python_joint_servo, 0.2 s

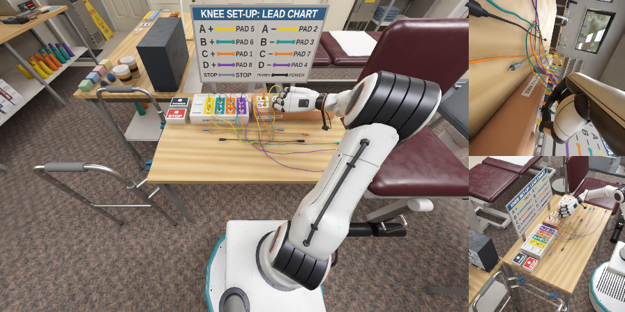R joints 29 31 97 53 90 137, 733 -77 95, 86 27 -43, -26 96 8, 0, tips 24 53 154, 26 79 157, 9 64 89, -14 62 79, -31 60 71. Torso joints 329. Base. Head 0 54. Camera 14 155 625, 58 0 -81, 0 -100 0
arm.servo_j([0.504, 0.547, 1.691, 0.924, 1.575, 2.390])
arm.gripper.move(0.000)
arm.move_thumb(0.024, 0.053, 0.154)
arm.move_index(0.026, 0.079, 0.157)
arm.move_middle(0.009, 0.064, 0.089)
arm.move_ring(-0.014, 0.062, 0.079)
arm.move_little(-0.031, 0.060, 0.071)
torso.move(0.329)
base.move(0.000, 0.000, 0.000)
head.move(0.001, 0.951)

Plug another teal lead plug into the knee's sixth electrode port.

arm.servo_j([0.504, 0.551, 1.693, 0.925, 1.575, 2.385])
arm.move_thumb(0.029, 0.072, 0.145)
arm.move_index(0.030, 0.060, 0.145)
arm.move_middle(0.010, 0.064, 0.089)
arm.move_ring(-0.015, 0.062, 0.079)
arm.move_little(-0.031, 0.060, 0.072)
